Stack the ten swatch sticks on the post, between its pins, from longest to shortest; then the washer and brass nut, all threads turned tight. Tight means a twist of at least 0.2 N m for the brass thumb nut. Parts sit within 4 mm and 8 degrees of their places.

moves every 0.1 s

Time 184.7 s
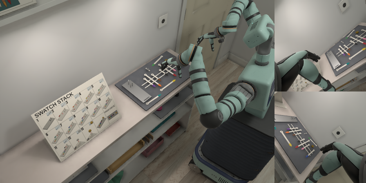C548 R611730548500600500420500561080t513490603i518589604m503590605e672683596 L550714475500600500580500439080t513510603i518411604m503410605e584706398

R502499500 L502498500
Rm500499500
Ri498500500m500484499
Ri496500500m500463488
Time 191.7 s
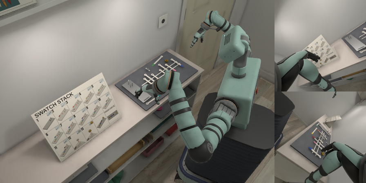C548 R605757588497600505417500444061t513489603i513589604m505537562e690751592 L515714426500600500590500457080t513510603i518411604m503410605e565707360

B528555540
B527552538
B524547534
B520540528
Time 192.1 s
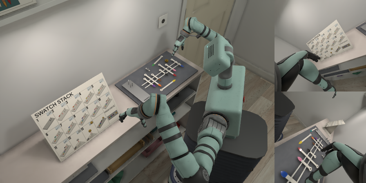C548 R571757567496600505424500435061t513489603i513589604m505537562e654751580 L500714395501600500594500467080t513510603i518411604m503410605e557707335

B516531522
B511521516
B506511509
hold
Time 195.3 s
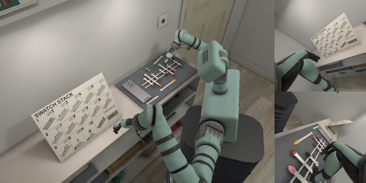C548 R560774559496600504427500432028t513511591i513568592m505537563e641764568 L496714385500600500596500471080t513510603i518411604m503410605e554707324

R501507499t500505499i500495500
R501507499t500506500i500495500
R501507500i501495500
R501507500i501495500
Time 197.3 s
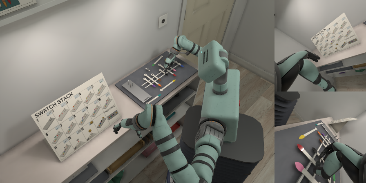C548 R561786560496600504427500432005t515527590i515552592m505536562e641773563 L496714385500600500596500471080t513510603i518411604m503410605e554706324

R501517500
R501514500
R501507499
R501501499
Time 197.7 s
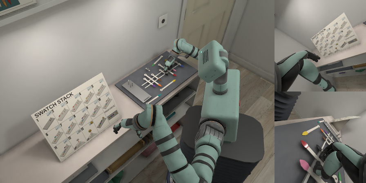C548 R561791560496600504426500433005t515527590i515552591m505536562e642777560 L496714385500600500596500471080t513510603i518411604m503410605e554706324

hold
Rt500503500i500498500
Rt500506500i501496500
hold
Ri501496500
Rt500498500i499500500
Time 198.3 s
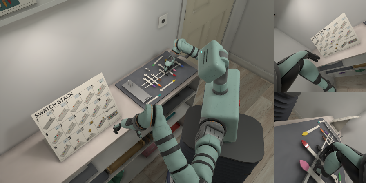C548 R561791560496600504426500433000t515530591i515550591m505536562e642777560 L496714385500600500596500471080t513510603i518411604m503410605e554706324

Rt500500499i500498499m500500499
Rm500500497
Rt500502499
Rm500500497
Rm500500498
hold
R501498500m500500499
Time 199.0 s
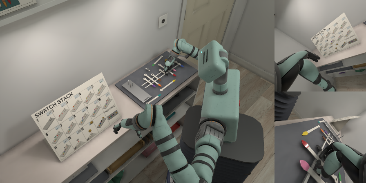C548 R561791560496600504426500433000t514530590i515549591m505537558e642777560 L496714385500600500596500471080t513510603i518411604m503410605e554706324

R501489500
R500478500
R500468499e495480514
R497462496e492477516
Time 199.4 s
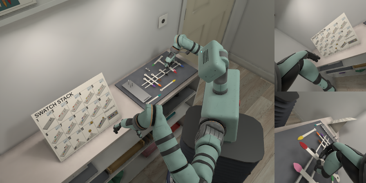C548 R560781559496600505426500433000t514530590i515549591m505537558e641771564 L496714385500600500596500471080t513510603i518411604m503410605e554706324

R486467486e483478517
R475477476499500500500e472483515
R468488469499500499500e465489511
R464496465499500499500e459497506
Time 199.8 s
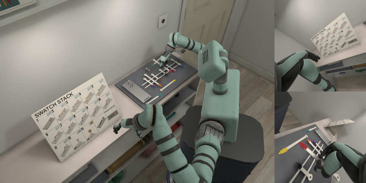C548 R548773549498600504426501433000t514530590i515549591m505536558e631763571 L496714385500600500596500471080t513510603i518411604m503410605e554706324

R463499464498500500500e456502501
R462499464e454504498
R463499464499500501500e452504494
R463499463e451506490
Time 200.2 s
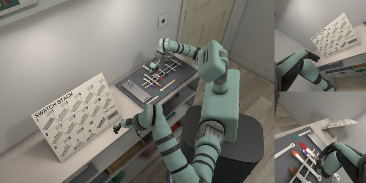C548 R531773533499600503426501433000t514530590i515549591m505536558e611763571 L496714385500600500596500471080t513510603i518411604m503410605e554706324

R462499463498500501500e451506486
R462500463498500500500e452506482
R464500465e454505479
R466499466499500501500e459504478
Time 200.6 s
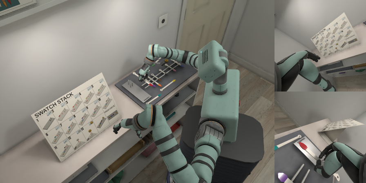C548 R515774518500600501426501433000t514531590i515549591m505536558e590764565 L496714385500600500596500471080t513510603i518411604m503410605e554706324

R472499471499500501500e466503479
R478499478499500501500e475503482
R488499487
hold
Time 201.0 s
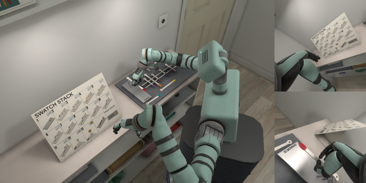C548 R506774510500600500426501433000t515531590i516548591m505536558e579764558 L496714385500600500596500471080t513510603i518411604m503410605e554707324

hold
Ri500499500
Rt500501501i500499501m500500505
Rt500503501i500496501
